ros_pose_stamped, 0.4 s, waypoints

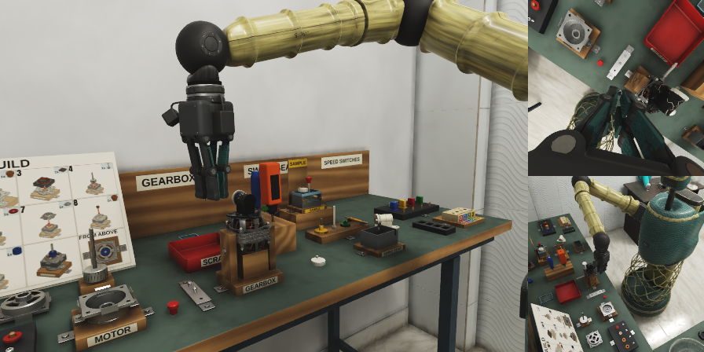R 636 40 214, 0 -1 -100, 15 -99 1, 8. Base. Camera 156 366 315, 72 -68 -14, -69 -72 -3
pose: {position: {x: 0.6357, y: 0.0404, z: 0.2139}, orientation: {x: 0.997, y: 0.075, z: -0.002, w: 0.003}}
gripper: {position: 0.0076}
base: {forward: 0.0000, left: 0.0000, turn_left: 0.000}

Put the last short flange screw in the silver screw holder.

pose: {position: {x: 0.6355, y: 0.0634, z: 0.0863}, orientation: {x: 0.996, y: -0.093, z: -0.003, w: 0.002}}
gripper: {position: 0.0000}
